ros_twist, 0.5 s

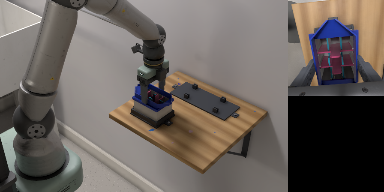R 456 -84 90, 0 0 -100, 100 0 0, 77. Base. Camera -418 -851 899, 60 56 -57, 68 -73 0

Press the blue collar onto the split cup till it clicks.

twist: {linear: {x: 0.000, y: 0.000, z: -0.007}, angular: {x: 0.00, y: 0.00, z: 0.00}}
gripper: {position: 0.104}
cmd_vel: {linear: {x: 0.000, y: 0.000}, angular: {z: 0.000}}
